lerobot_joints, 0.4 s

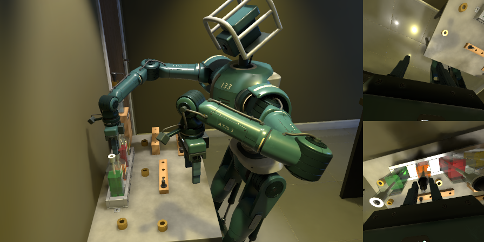R joints 98 16 -107 70 102 -79 61, 550 -77 188, 0 0 -100, -17 -99 0, 28. L joints 116 80 -93 122 106 -106 44, 337 344 327, 0 0 -100, 0 -100 0, 68. Torso joints 440. Base. Camera 516 990 821, -21 -87 -45, -97 25 -3
{"right_j1.pos": 97.6, "right_j2.pos": 16.0, "right_j3.pos": -106.8, "right_j4.pos": 69.6, "right_j5.pos": 102.3, "right_j6.pos": -79.0, "right_j7.pos": 61.2, "right_grip.pos": 26, "left_j1.pos": 115.8, "left_j2.pos": 79.8, "left_j3.pos": -93.3, "left_j4.pos": 122.1, "left_j5.pos": 105.8, "left_j6.pos": -105.9, "left_j7.pos": 44.4, "left_grip.pos": 62, "t1.pos": 439.9, "forward.pos": 0.0, "left.pos": 0.0, "turn_left.pos": 0.0}

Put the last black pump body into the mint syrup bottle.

{"right_j1.pos": 98.8, "right_j2.pos": 16.2, "right_j3.pos": -106.0, "right_j4.pos": 69.9, "right_j5.pos": 102.9, "right_j6.pos": -80.5, "right_j7.pos": 61.3, "right_grip.pos": 35, "left_j1.pos": 115.8, "left_j2.pos": 79.8, "left_j3.pos": -93.3, "left_j4.pos": 122.1, "left_j5.pos": 105.8, "left_j6.pos": -105.9, "left_j7.pos": 44.4, "left_grip.pos": 62, "t1.pos": 440.0, "forward.pos": -0.1, "left.pos": -0.1, "turn_left.pos": 0.0}
